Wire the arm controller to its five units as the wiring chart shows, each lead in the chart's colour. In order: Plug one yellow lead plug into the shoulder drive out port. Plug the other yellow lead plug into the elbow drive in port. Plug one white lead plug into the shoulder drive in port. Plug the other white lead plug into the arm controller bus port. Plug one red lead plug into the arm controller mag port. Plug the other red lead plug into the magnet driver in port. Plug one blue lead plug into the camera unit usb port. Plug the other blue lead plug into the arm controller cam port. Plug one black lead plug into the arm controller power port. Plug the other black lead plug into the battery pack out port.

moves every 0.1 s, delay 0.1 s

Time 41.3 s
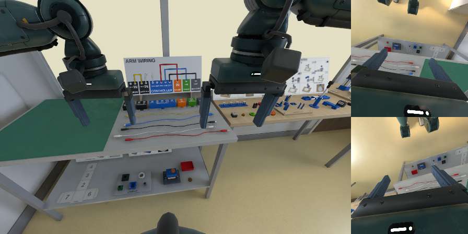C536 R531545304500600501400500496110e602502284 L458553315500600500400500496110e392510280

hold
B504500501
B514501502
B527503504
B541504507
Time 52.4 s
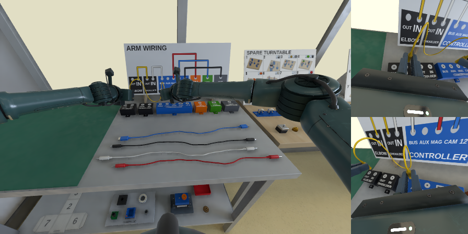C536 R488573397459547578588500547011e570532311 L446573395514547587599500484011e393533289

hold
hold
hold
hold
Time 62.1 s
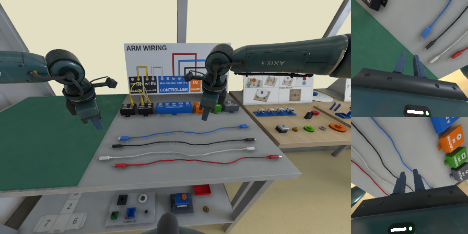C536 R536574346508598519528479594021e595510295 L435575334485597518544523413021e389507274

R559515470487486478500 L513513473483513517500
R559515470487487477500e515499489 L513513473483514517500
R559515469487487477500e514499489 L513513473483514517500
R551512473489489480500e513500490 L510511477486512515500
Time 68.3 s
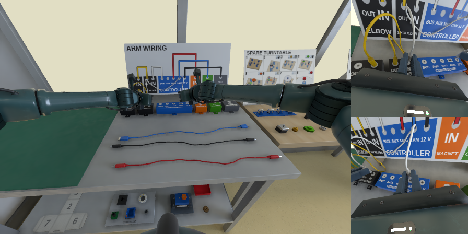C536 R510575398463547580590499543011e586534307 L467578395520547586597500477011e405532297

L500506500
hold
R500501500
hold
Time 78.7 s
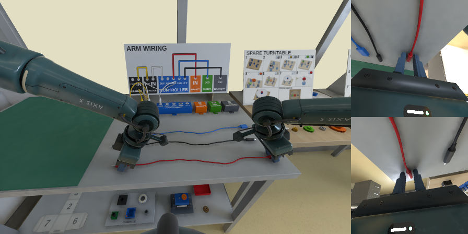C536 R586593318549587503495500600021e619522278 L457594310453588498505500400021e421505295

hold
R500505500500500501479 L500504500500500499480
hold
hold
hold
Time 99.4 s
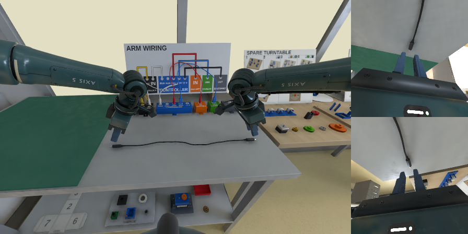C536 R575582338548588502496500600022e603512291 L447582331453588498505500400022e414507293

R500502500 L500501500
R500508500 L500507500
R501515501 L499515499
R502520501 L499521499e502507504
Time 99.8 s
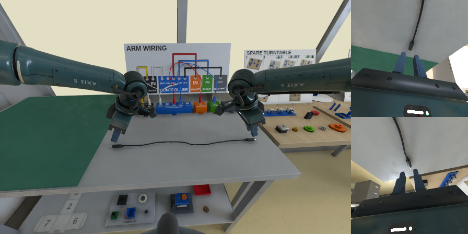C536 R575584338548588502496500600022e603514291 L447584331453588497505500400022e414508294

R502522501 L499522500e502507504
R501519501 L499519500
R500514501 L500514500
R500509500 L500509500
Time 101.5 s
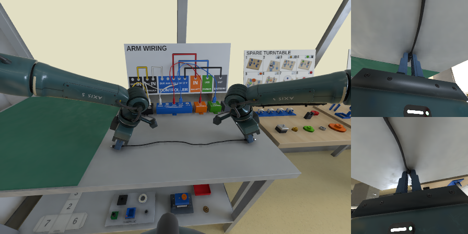C536 R575593339549587502496500600011e603518294 L447594330453588497505499400011e415512296

R498472507506505508500 L514467510507494493500
R498458511511510514500 L524455515512489488500
R498453518514514518500 L532453521515486484500
R499454523514516520500 L536456525516485482500e503484492
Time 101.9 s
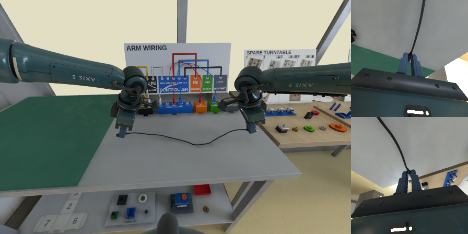C536 R574578343533594509510487599011e609515287 L456577336467594506520513403011e414505292

R499456527515516520500 L539459528516485482500e508486495
R500458530515516520500 L541462530516485482500e511489498
R500460532515516520500 L541465532516485482500e513492500
R500462534515516520500 L541467533516486482500
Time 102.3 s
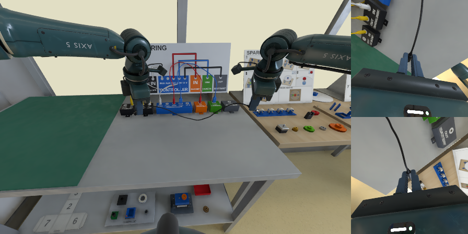C536 R574563354512597522535475590011e612514282 L470563347487597520542524413011e417501291

R500463536516516520500 L542468535517486482500
R501465539516515520500e500498499 L542469536517485482500
R501469541516515520500 L542471538517485482500
R500472543515516520500 L542474539517485482500
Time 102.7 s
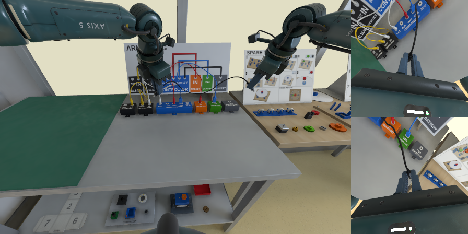C536 R575548369492590543562471573011e613513281 L488549361504591541566528431011e424499292

R500480546515516520500 L542478541517485482500
R500489549515516520500 L542483544517485482500
R501505547515516519500 L540493547517485483500
R501522542516516520500 L537506549517485482500
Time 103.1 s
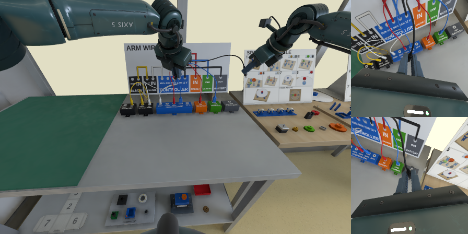C536 R575540388481575564583478551011e611515284 L505541379515576563586522453011e437500295

R501538532516516520500 L530523544517485482500
R502547522516517520500 L520540535517485483500
R500551513512513516500e508520498 L512554525515487485500
R498553506507506509500 L506561515511491489500e509536514
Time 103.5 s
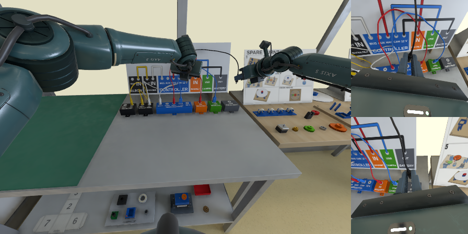C536 R576555401480552583596495526011e614525285 L516551395515556582597507477011e451509300

R498548503503502504500 L502558508507494493500e501542515
R499538502 L499547504e500533510
R500525500 L499531501
R500514500 L499518500
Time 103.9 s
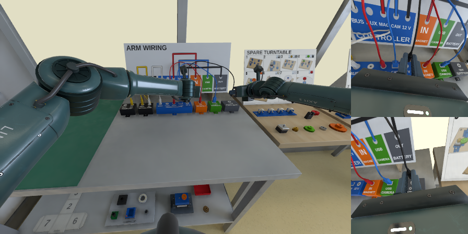C536 R575573402480547586597499523011e615532286 L517573398514548587599500484011e454523304

R500506500 L499509500
R500503500
hold
hold
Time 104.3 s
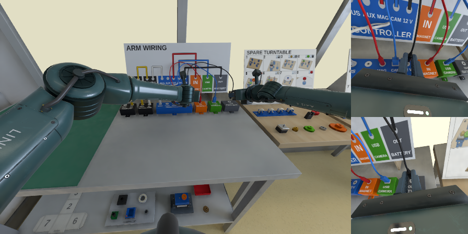C536 R575576402480548586597499523011e615534287 L517576398514548587599500484011e454526305

L500500500
R500501500 L500502500
R500505500 L501504499
R499508501 L501507499
R499509501 L501507500
R500507500 L500507500
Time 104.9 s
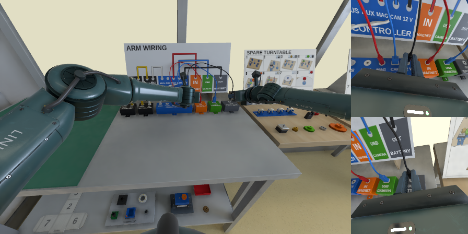C536 R575578402480548586597499523011e614535287 L517578398514548587599500484011e455527305

R500507500 L500508500
R500507500 L500508500
hold
hold
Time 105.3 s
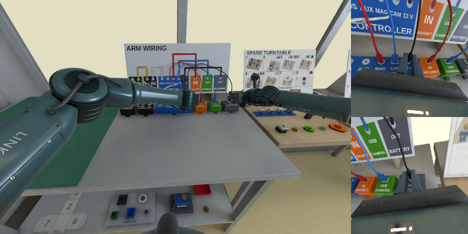C536 R575580402480547586597499523010e614537288 L517580398514547587599500484011e455528306

hold
R500508500 L500508500
R500511500 L500510500
R500515500 L500515500
R500518500 L500519500
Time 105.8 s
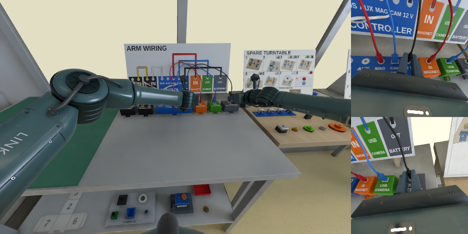C536 R575580402480546586597499523010e614537288 L517580398514546588599500484011e455529306

R500519500 L500519500
R500516500 L500513500
R500506500 L500507500
R500499500 L500500500
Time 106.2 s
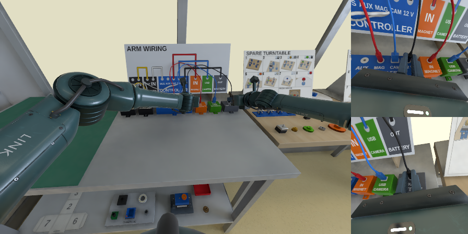C536 R575582403480545587597499523010e615539288 L518581399514545588599500484011e455530307

R500498500 L500499500
L500498500
hold
hold
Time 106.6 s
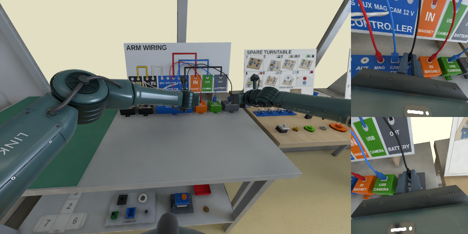C536 R575581402480548586597499523010e614537287 L517581398514548587599500484010e455529306

R500498500500500500511 L500498500501500500511
hold
hold
hold
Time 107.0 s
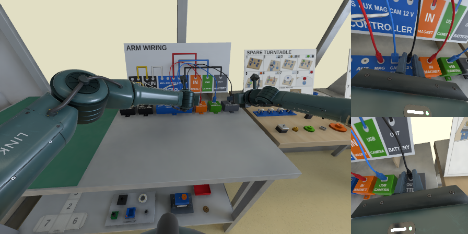C536 R575580402480548586597499523021e614537288 L517580398514547587599500484021e455529306

R501499496 L499498495
R502495491e506496493 L497493485
R504491484e511494487 L492485475e482475497
R505488478 L486481467e474468494
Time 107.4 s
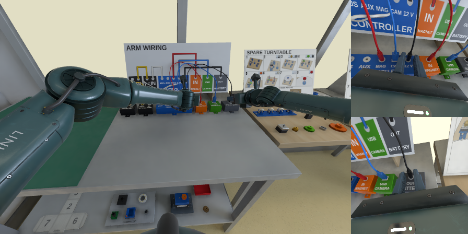C536 R576579400480548586597499523021e617536285 L517579394514547587599500484021e450524305

R506486474500500500538 L476480465500500500539e466468492
R506485474 L468482467e461472490
R506486474 L461485472e458477488
R506486474 L458488476e457481486
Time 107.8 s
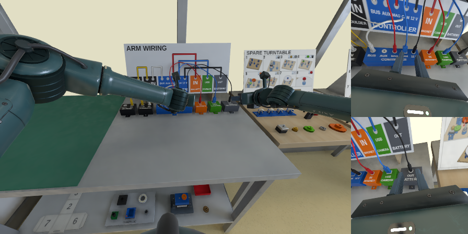C536 R578574389480547586597499523040e624535275 L506571380514547587599500484038e435512301

R506485474 L456490479e456485484
R506485475 L454490481e456487481
R505487477 L458492483e460491481
R504490482 L467494487e469494484
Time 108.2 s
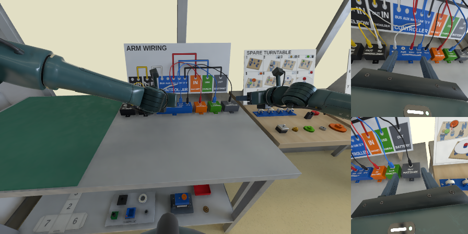C536 R581567378480547586597499523059e629535265 L488566371514547587599500484060e417506294

R503494489 L480497492e481497490
L491498497e492498495
R500500499
hold
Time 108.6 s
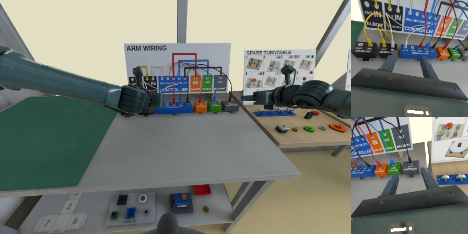C536 R582565374480547586597499523059e630535262 L481565368514547587599500484060e412505291

hold
R500500500500500499500
hold
hold
hold
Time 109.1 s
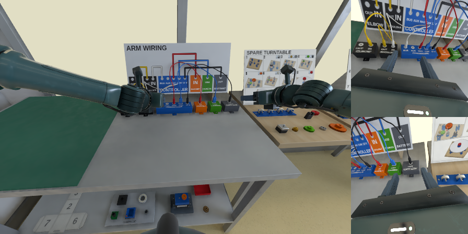C536 R581565374480548586597498523059e630535262 L480565369514547587599500484060e412505291

hold
hold
hold
hold
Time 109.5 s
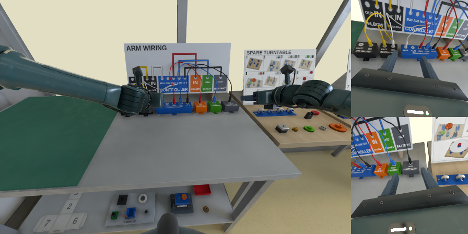C536 R581565374480548586597498523059e630535262 L480565369514548587599500484060e412505291

hold
hold
hold
hold
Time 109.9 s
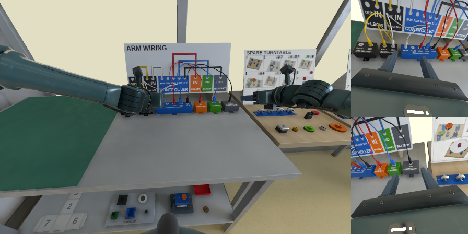C536 R581565374480548586597498523059e630535262 L480565369514548587599500484060e412505291

done
